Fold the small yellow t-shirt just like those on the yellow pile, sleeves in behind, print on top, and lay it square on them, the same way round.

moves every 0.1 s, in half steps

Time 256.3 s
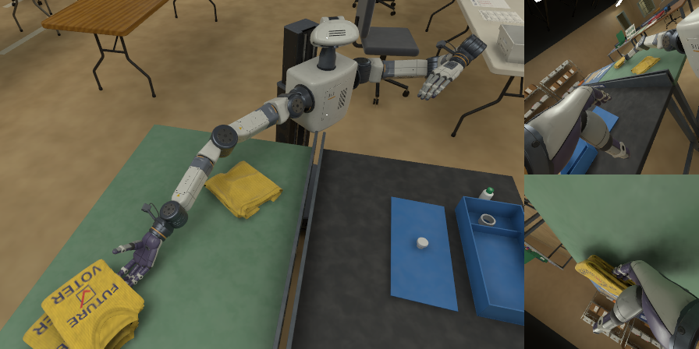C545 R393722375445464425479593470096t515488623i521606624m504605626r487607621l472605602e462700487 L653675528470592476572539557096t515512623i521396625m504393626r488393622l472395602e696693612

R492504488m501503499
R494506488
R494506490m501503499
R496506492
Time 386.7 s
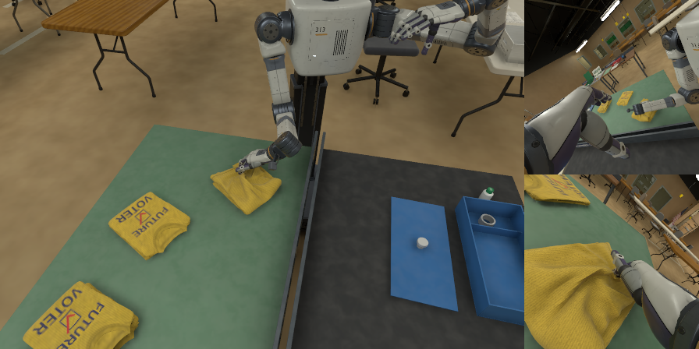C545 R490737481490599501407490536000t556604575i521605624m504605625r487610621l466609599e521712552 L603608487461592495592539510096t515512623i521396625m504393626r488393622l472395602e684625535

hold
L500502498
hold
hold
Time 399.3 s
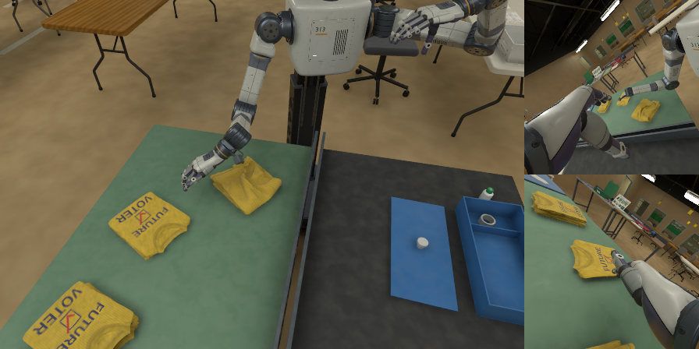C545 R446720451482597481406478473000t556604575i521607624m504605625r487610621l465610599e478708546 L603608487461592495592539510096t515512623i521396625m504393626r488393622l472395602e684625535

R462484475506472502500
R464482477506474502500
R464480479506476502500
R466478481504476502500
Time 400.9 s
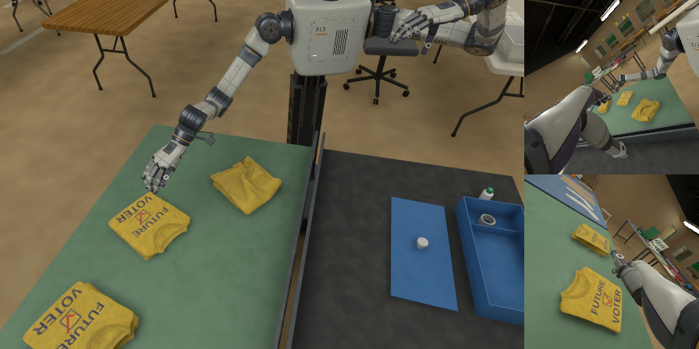C545 R424701438485597481438476426000t556604575i521607624m504605625r487610621l465610599e453693542 L603608487461592495592539510096t515512623i521396625m504393626r488393622l472395602e684625535

R490482494500492502500
R490484496500492502500
R492486496498494502500
R494492498
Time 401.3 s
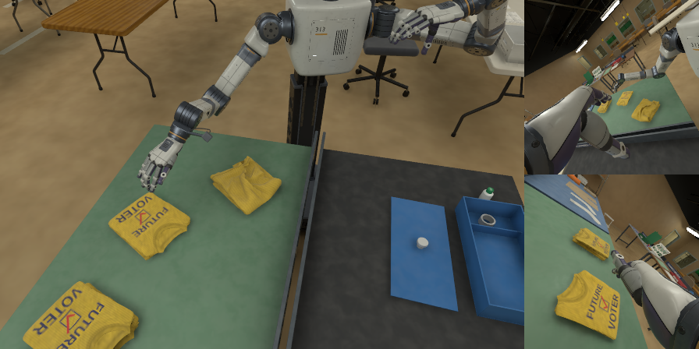C545 R421698437485597479442474423000t556604575i521607624m504605625r487610621l465610599e451691542 L603608487461592495592539510096t515512623i521396625m504393626r488393622l472395602e684625535

hold
hold
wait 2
Re480486508
Re456466519
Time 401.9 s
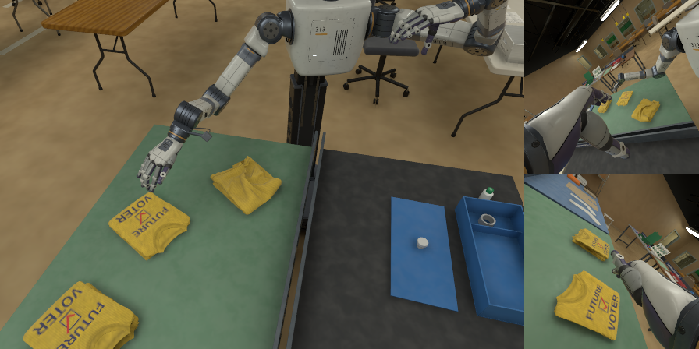C545 R421698437485597479442474423000t556604575i521607624m504605625r487610621l465610599e449690543 L603608487461592495592539510096t515512623i521396625m504393626r488393622l472395602e684625535

Re442452523
R500500500e442446521
Re446442519
Re450436515
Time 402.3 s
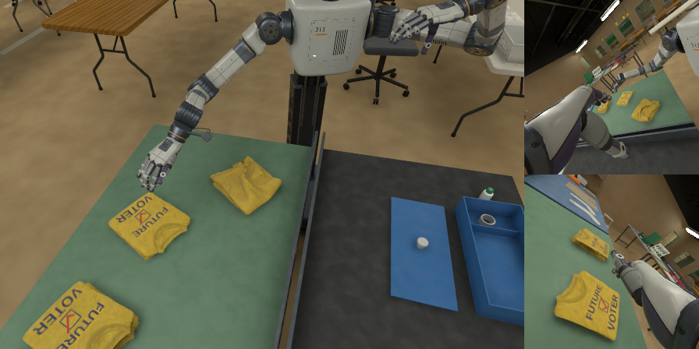C545 R421698437484597479442474423000t556604575i521607624m504605625r487610621l465610599e438680547 L603608487461592495592539510096t515512623i521396625m504393626r488393622l472395602e684625535

Re456438513
hold
Re488482502
hold
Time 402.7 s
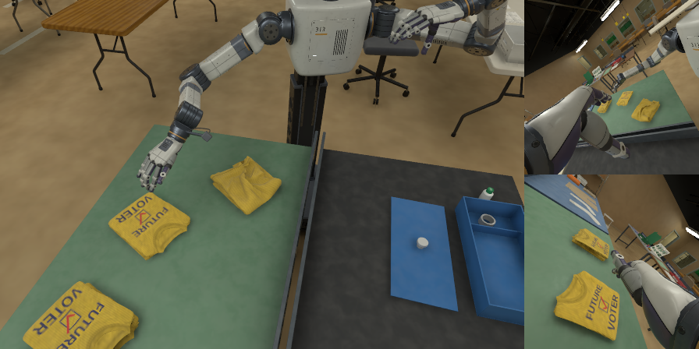C545 R421698437485597479442474423000t556604575i521607624m504605625r487610621l465610599e432671548 L603608487462592495592539510096t515512623i521396625m504393626r488393622l472395602e684625535

R500500500
hold
hold
R500502500 L500502500
R500514500e500514500 L500514500e500512500
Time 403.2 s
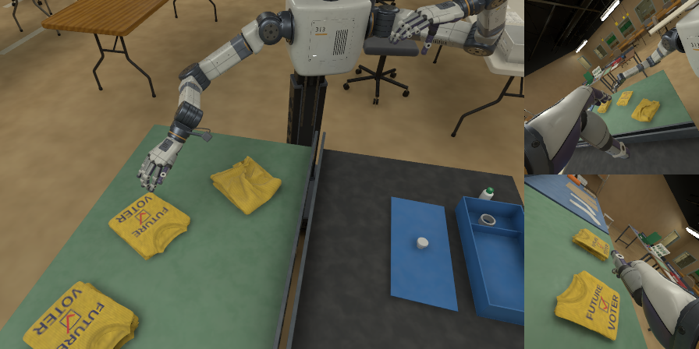C545 R421698437485597479442474423000t556604575i521607624m504605625r487610621l465610599e432671548 L603608487461592495592539510096t515512623i521396625m504393626r488393622l472395602e684625535

R500532500e500530500 L500532500e500530500
R500548500e500544500 L500546500e502544502
R500554500e502550500 L500554498e502550502
R500554500e502550500 L500554500e502550502
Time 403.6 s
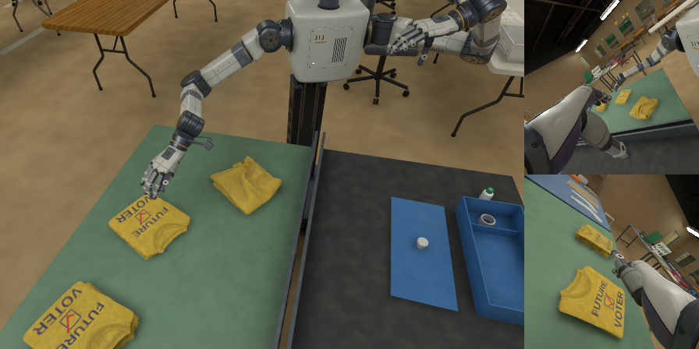C545 R421708437485597479442474423000t556604575i521607624m504605625r487610621l465610599e432679549 L603618487462592495592539510096t515512623i521396625m504393626r488393622l472395602e685633536

R500548500e500546500 L500548500e500548500
R500540500e498542498 L500540500e498542498
R500528500e498536498 L500528500e496534496
Re498520498
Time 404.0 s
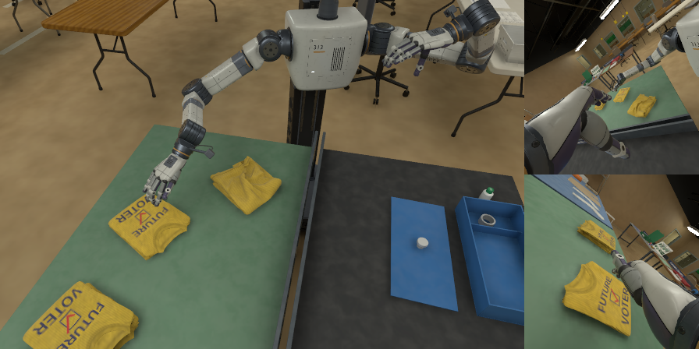C545 R421715437485597479442474423000t556604575i521607624m504605625r487610621l465610599e432688548 L603625487462592495592539510096t515512623i521396625m504393626r488393622l472395602e685642536

hold
hold
hold
hold
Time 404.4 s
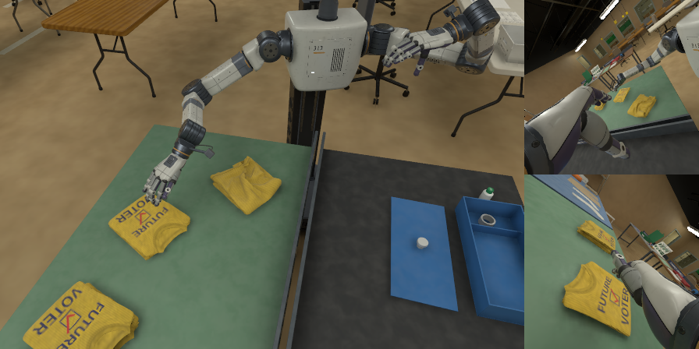C545 R421715437485597479442474423000t556604575i521607624m504605625r487610621l465610599e432688548 L603625487461592495592539510096t515512623i521396625m504393626r488393622l472395602e684643535

hold
L500502500
hold
hold
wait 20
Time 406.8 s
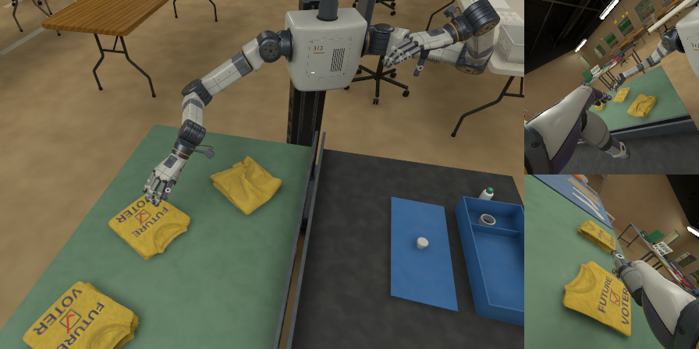C545 R421715437485597479442474423000t556604575i521607624m504605625r487610621l465610599e432688548 L603625487461592495592539510096t515512623i521396625m504393626r488393622l472395602e684643535

R496500492
R492502486
R490502480500498502500
R490504476
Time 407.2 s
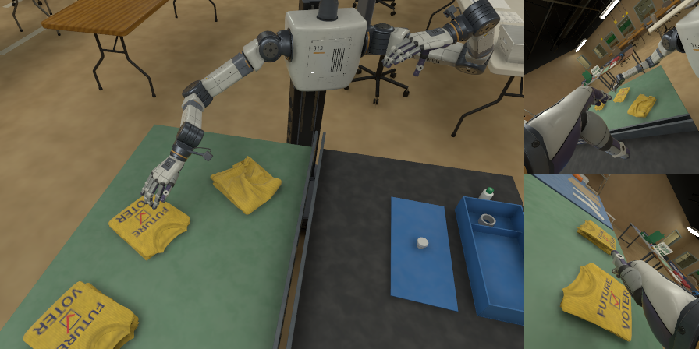C545 R420715434484596479443474422000t556604575i521607624m504605625r487610621l465610599e433689546 L603625487462592495592539510096t515512623i521396625m504393626r488393622l472395602e684643535

R488504472498500502500
R486508468
R483510464498500500500
R481514460496498502500
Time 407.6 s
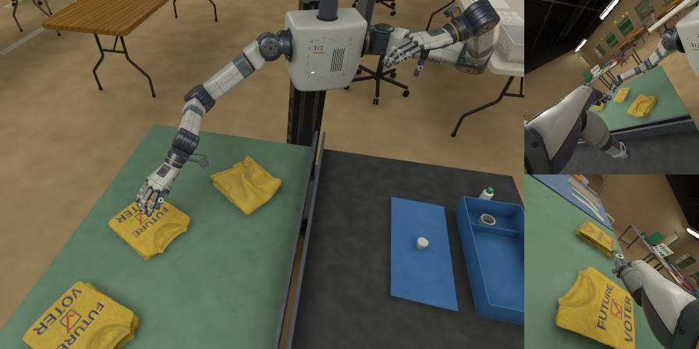C545 R417717427484596478443473422000t556604575i521607624m504605625r487610621l465610599e435690540 L603625487462592495592539510096t515512623i521396625m504393626r488393622l472395602e684643535

R479518458
R477524456496500502500
R475528454496500502500
R475532456496500504500
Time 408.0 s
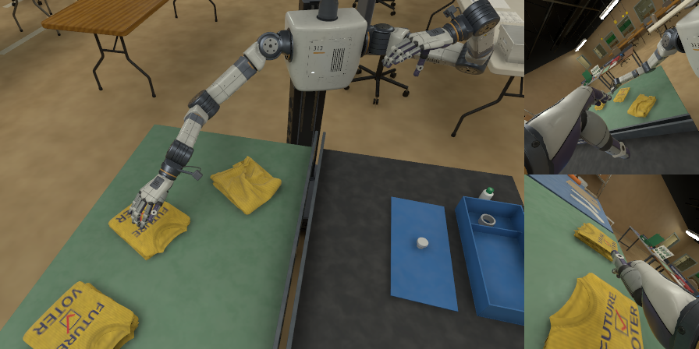C545 R412722418483595476444470423000t556604575i521607624m504605625r487610621l465610599e440691533 L603625487462592495592539510096t515512623i521396625m504393626r488393622l472395602e684643535

R475534458496500504500
R477538462496500504500
R479540466
R482538468496500502500
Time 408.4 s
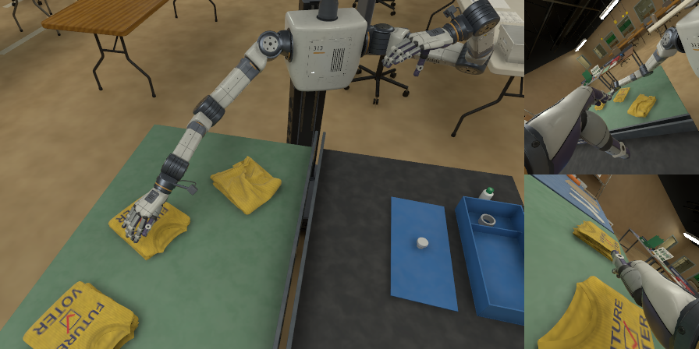C545 R408729411481595474445468423000t556604575i521607624m504605625r487610621l465610599e446692524 L603625487462592495592539510096t515512623i521396625m504393626r488393622l472395602e684643535

R482536472
R484538476498500502500
R488536482
R492534488
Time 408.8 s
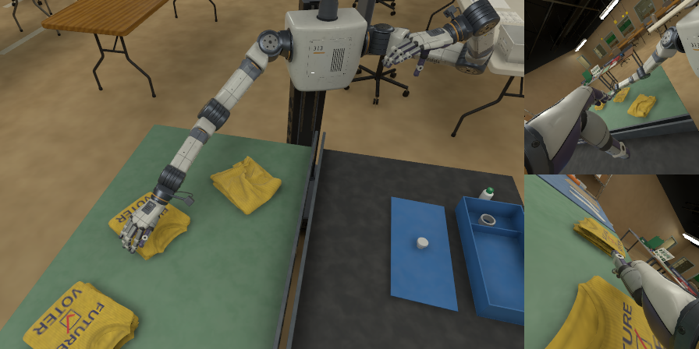C545 R405736406480594473445467423000t556604575i521607624m504605625r487610621l465610599e452690516 L603625487462592495592539510096t515512623i521396625m504393626r488393622l472395602e684643535

R496530494
R498526498
R500522500
R500518500
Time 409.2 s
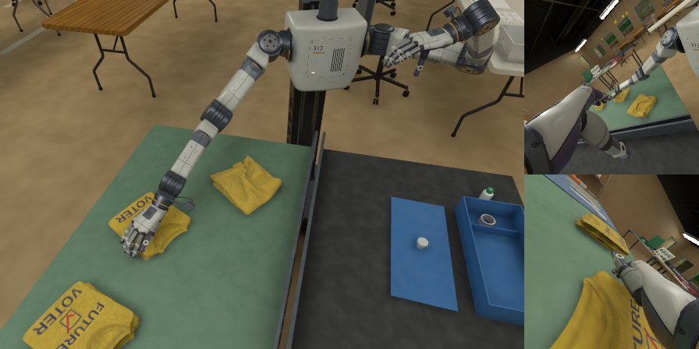C545 R404742405480594473445466423000t556604575i521607624m504605625r487610621l465610599e455690513 L603625487462592495592539510096t515512623i521396625m504393626r488393622l472395602e684643535

R500510500
hold
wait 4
R498500502
hold
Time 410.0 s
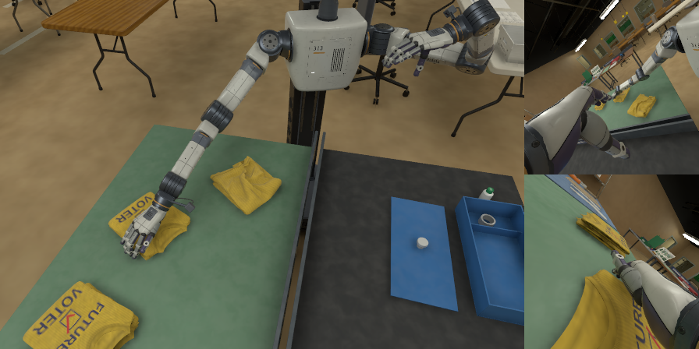C545 R404743405480594473445466423000t556604575i521607624m504605625r487610621l465610599e455690513 L603625487461592495592539510096t515512623i521396625m504393626r488393622l472395602e684643535

hold
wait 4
R502500500
R502500502
R504500504
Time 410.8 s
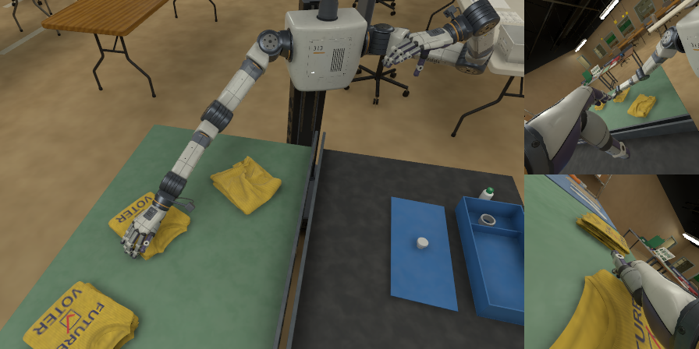C545 R404743406480594473445466423000t556604575i521607624m504605625r487610621l465610599e455690514 L603625487461592495592539510096t515512623i521396625m504393626r488393622l472395602e684643535

R504500506
R504500508i500502499
R504500512
R504500516i500503499
